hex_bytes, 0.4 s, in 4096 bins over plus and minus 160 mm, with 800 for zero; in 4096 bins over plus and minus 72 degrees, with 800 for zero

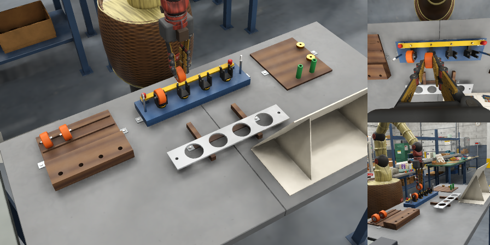R -59 832 1007, -1 100 0, 88 1 47, 24. Camera 992, -4 73 68, 100 5 0

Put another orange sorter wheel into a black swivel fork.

7F082D895800800800E53
